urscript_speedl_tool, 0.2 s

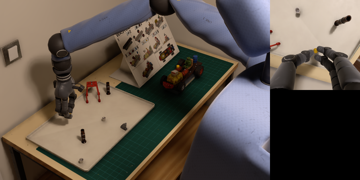R -300 1074 1301, -1 100 1, -33 1 -94, 3, tips 0 -14 176, 15 15 178, -15 9 177. Base. Camera 1151, -1 59 80, 100 1 0

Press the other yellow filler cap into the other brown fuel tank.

speedl(in_tool([0.165, -0.178, -0.059, -0.01, 0.01, -0.70]), a=5)
rq_move(255)
set_thumb([0.000, 0.000, 0.000])
set_index([0.000, 0.002, -0.005])
set_middle([0.000, 0.000, 0.000])
set_base([0.000, 0.000, 0.00])
